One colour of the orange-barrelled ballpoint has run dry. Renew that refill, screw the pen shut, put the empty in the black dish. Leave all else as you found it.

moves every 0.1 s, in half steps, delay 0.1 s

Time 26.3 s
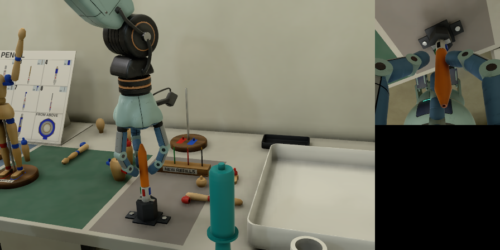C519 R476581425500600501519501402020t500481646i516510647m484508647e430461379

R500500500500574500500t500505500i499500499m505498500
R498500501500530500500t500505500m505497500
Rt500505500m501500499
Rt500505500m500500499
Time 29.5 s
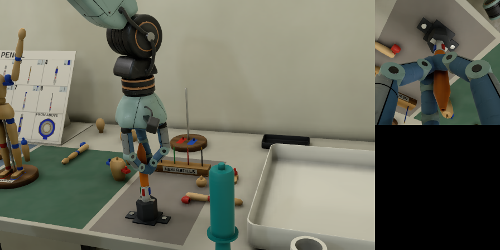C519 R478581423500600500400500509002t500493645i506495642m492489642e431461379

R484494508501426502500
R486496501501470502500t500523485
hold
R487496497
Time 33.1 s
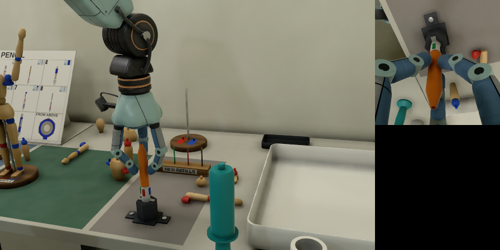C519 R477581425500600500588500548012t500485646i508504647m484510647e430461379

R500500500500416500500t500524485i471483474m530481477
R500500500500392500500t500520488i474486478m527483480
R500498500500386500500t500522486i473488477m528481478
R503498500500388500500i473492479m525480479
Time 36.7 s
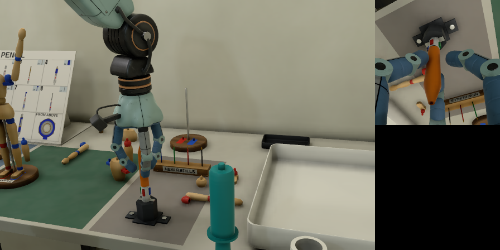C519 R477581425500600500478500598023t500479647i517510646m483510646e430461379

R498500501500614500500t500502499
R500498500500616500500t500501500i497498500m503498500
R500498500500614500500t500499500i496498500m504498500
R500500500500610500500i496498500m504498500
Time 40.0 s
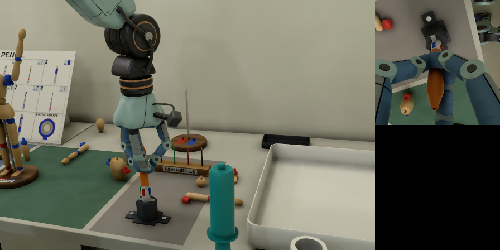C519 R477581423499600500406500466009t500487644i506490643m512507636e430461379

R494498515t500493502i514515503m465505511
R496502514t500495501i511515500m465504507
R499504508500498500500i506511498m474502503
Rt500499500i502510499m497499500
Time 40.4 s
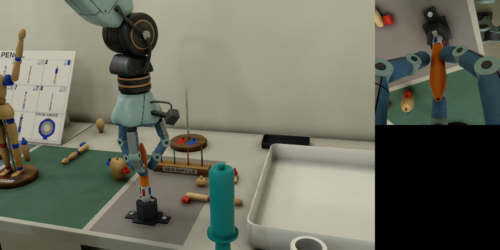C519 R476580425500600500406500466024t500480646i520503647m483511647e430461379

Rt500501500i498509500m507498499
Ri496502501
Ri496498501m506498499
R502500499500506500500
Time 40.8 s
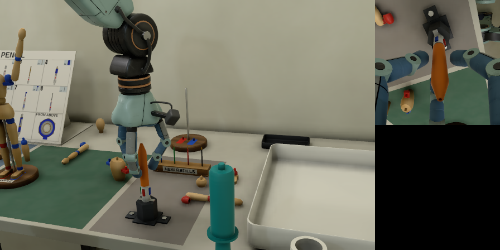C519 R476581425500600500406500466028t500480647i520514646m480511647e430461379

R502500499500544500500i498497500
R500500500500586500500m501500500
R500500500500608500500
R500500500500614500500
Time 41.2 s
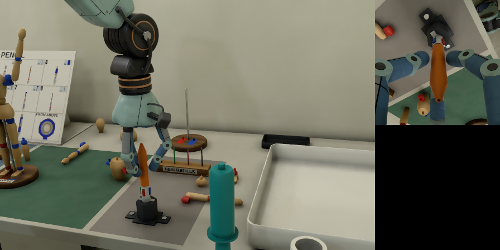C519 R476581425500600500400500498023t500480647i517510647m483510647e430461379

R500500500500616500500
R500500500498614501500
R500500500498616501500
R498500501500614500500
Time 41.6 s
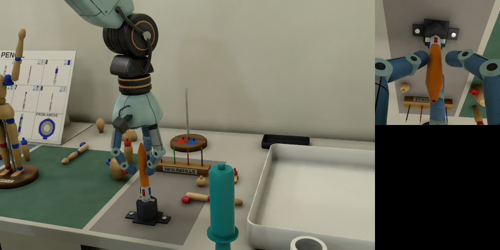C519 R477581425500600500432499574023t500480647i517510647m483510647e430461379

R498500501500616500500t500501500
R500500500500616500500
R500500500500614500500t500502499
R500500500500614500500t500506499i496498500m504497500
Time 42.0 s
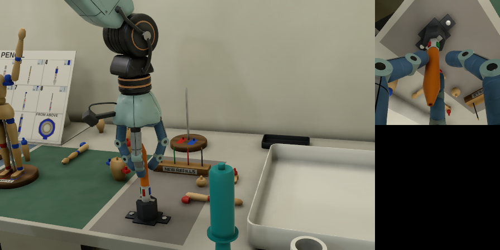C519 R476581425500600500512500599023t500480647i517510647m483510647e430461379

R500500500500614500500t500506500
R500500500500608500500i496497500m505497500
R500500500500572500500t500499500i495497500m500499499
R500502500500526500500
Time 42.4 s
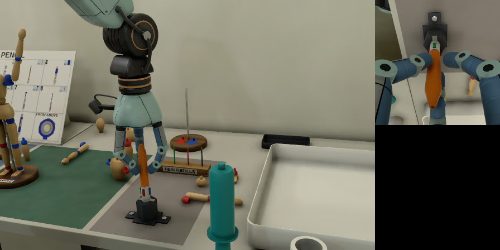C519 R477581425500600500582500557016t500485647i513508647m485510648e430461379

Ri495497500
Ri495497500
Ri495497500m500499500
hold
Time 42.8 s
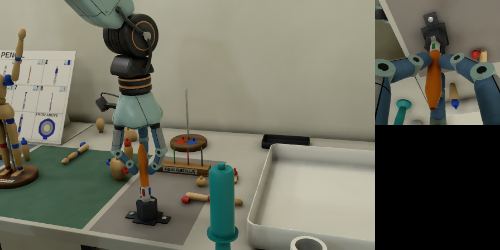C519 R477581425500600500588500547014t500483647i509505647m484510647e430461379

Rt500509496i488493492m512492494
R499500498500490500500t500519490i477487482m523485485
R499500498500448500500t500524485i470483472m530481476
R499498498500408500500t500521487i471485474m529481477
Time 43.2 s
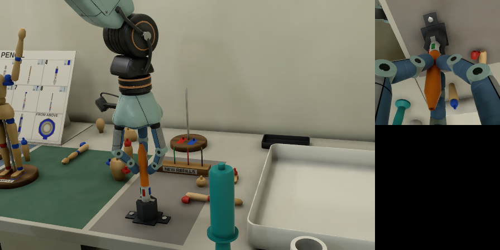C519 R477581425500600500587500550009t500487645i506502646m486510646e430461379

R500498497500390500500i472488476
R502496499500384500500i472490477m525480479
R503496500500384500500i471491478m524479480
R505498503500384500500i471492478
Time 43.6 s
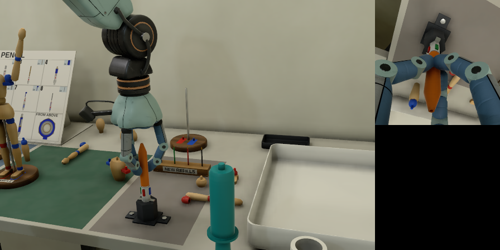C519 R476581424499600500529500596006t500487645i506499645m489511645e430461379

R507496505502384499500
R507496505502382499500
R506498508502384499500t500522487i471493478m523479480
R506498511502384499500
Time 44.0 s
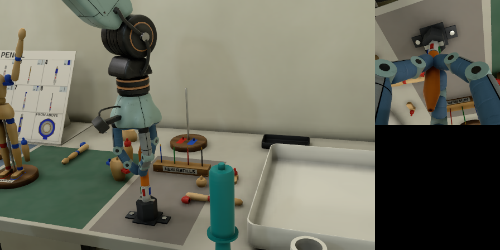C519 R476581423499600500446500584007t500486645i506498645m489510645e430461379

R507496512503384500500t500522487i472489476m525482479
R506496513503386500500
R503496516502384499500
R499494514502394499500
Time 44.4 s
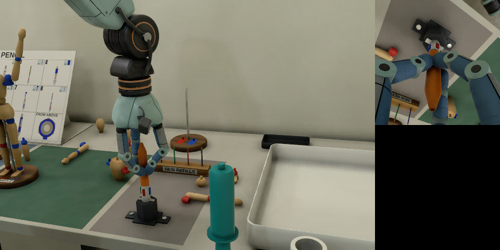C519 R477581423499600500401499516008t500486645i508495644m494511644e430461379

R496492511503436500500t500522487i471498481m512480486
hold
Rm505480490
hold
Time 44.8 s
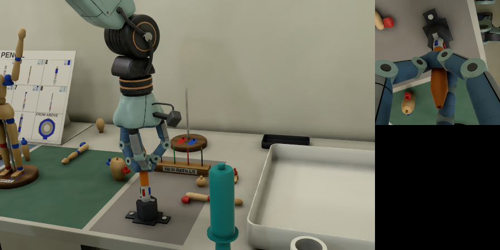C519 R477581424500600500406500466011t500488644i507488642m509512637e430461379

Rt500520488i474496480m506483491
R494496505t500513493i481500488m500487496
Rt500500499i498509499m488494504
Rt500492502i511516504m477500509
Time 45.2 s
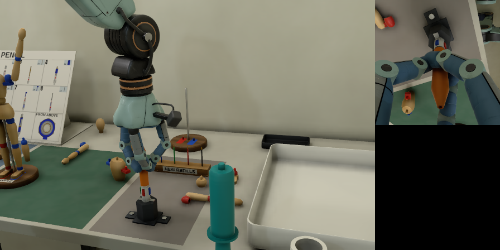C519 R477581424500600501406500466011t500489644i506488642m510513637e430461379

Rt500491503i514519505m474501510
R497498505t500493502i512520504m475501508
Rt500497501i506517502m483497504
Ri503512501m495496501
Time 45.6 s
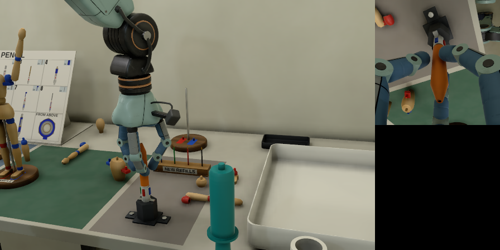C519 R476581425500600501406500466026t500480647i521506646m484514647e430461379

R500500500500510500500t500501500i496504501m501497500
R500500500500552500500i495499500m504499499
R500500500500592500500i495496500
R500500500500612500500
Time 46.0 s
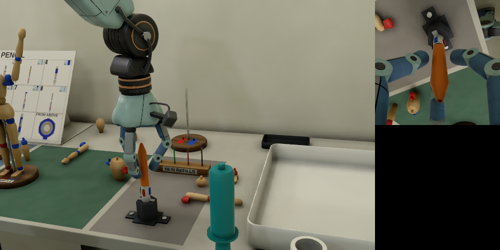C519 R476581425500600501402500482027t500480647i520513647m482510647e430461379

R500500500500614500500
R500500500498614501500
R500500500498612501500
R500500500500614500500
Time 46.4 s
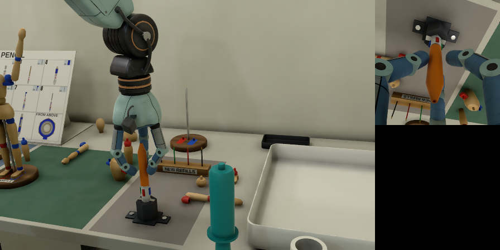C519 R477581425499600500428499570024t500480647i517510647m483510647e430461379

R498500501500614500500
R497500500500616500500
R500500500500614500500t500502499
R500500500500616500500
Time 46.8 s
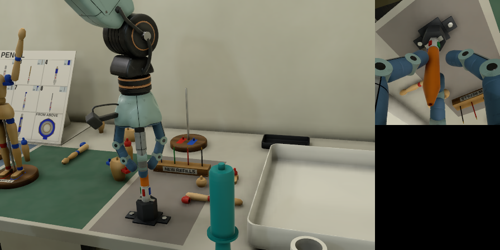C519 R476581425500600500505500600024t500480647i517510647m483510647e430461379

R500500500500614500500t500506500i495497500m504497500
R500500500500614500500t500505500
R500500500500604500500t500505500i495497500m505497500
R500500500500562500500t500500499i494497499m500499499
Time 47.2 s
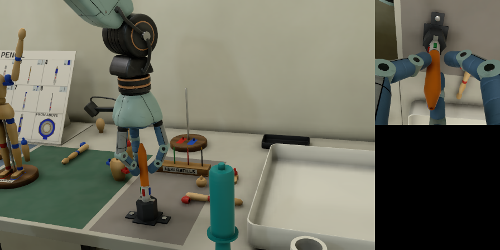C519 R476581425500600500572500570018t500484647i514508647m485510647e430461379

R500500500500522500500t500499500i494497500
hold
Ri495497500
Rt500502500i497498499m502497499
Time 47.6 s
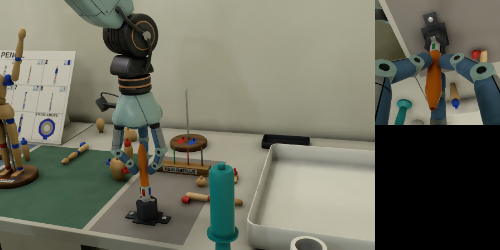C519 R477581425500600500589500546014t500484647i509505647m485511647e430461379

R499500498t500512494i486492490m514490492
Rt500520489i476486480m525484483
Rt500520488i475486478m526483481
Rt500510493i486492488m516488489
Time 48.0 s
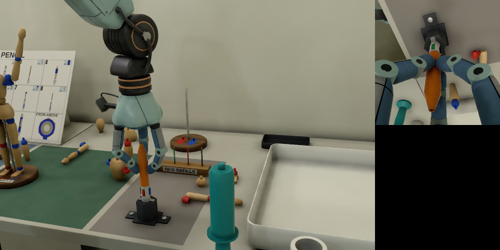C519 R477581425500600500588500547007t500488645i506502645m488511646e430461379

Rt500497499i504503498m501496498
Rt500490501i514509501m492501501
Rt500489502i514510502m491501501
Ri512508502m491500501
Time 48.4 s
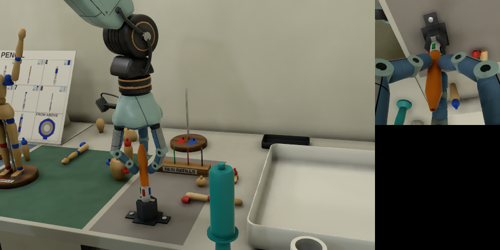C519 R476581425500600500588500547023t500480646i515508645m484512646e430461379

Rt500497501i505504501
Ri501501500m499499500
hold
hold
R502500499500546500500
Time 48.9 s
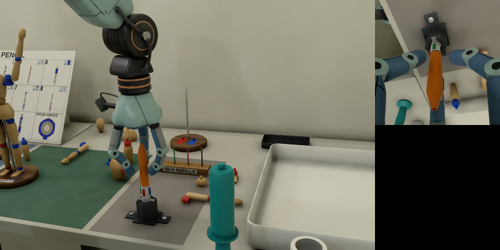C519 R476581425500600500588500547031t500476647i520512646m480512646e430461379

R502500496500594500500
R502500496500612500500
R502500496500614500500
R502500496500614500500
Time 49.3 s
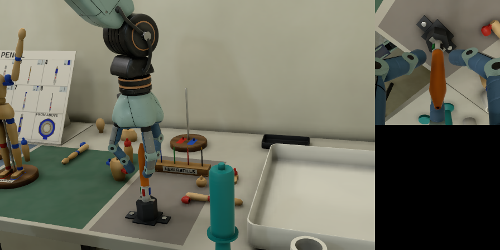C519 R477581424500600500596500473031t500477647i520512646m480511646e430461379

R500502497500616500500
R502500499500614500500
R500500500500614500500t500505500i497498500m504498500
R500500500500614500500
